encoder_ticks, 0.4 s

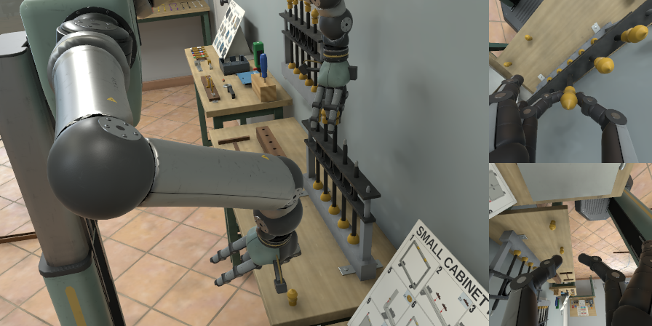R joints 74 89 -107 125 -46 8 -60, 319 -299 998, 1 51 -86, -100 1 -1, 24, tips 0 -22 145, 23 102 129, 0 20 147, -23 103 129. L joints 108 9 -117 79 -69 21 25, 592 49 1130, 1 0 -100, 71 71 0, 14, tips 0 15 144, 23 -78 145, 0 -17 146, -23 -78 145. Torso joints 910. Base. Camera 178 -1009 1618, 14 87 -48, 98 -20 -8
2893,3064,827,3467,1523,2137,1362,24,0,-22,145,23,102,129,0,20,147,-23,103,129,3274,2154,715,2948,1262,2289,2328,14,0,15,144,23,-78,145,0,-17,146,-23,-78,145,910,0,0,2048

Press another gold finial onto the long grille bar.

2894,3061,828,3464,1522,2138,1363,24,0,-23,145,23,102,129,0,19,146,-23,103,129,3264,2152,710,2942,1268,2285,2326,0,0,-13,128,23,-79,144,0,27,117,-23,-79,144,909,0,0,2048
